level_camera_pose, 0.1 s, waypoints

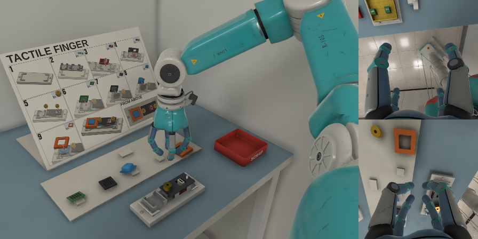R -5 462 630, 0 100 0, 14 0 -99, 28, tips 0 -20 123, 20 0 123, 0 21 123, -20 0 123. L -194 276 113, 0 100 0, 14 0 99, 126, tips 0 73 123, 73 0 123, 0 -73 123, -73 0 123. Camera 536, 2 51 86, 100 -4 0
R499616407500600500514500401028t500500500i500500500m500500500r500500500 L452569278500600500514500599126t500500500i500500500m500500500r500500500

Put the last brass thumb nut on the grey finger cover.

R499616426500600500584500446028i501500500r501500500
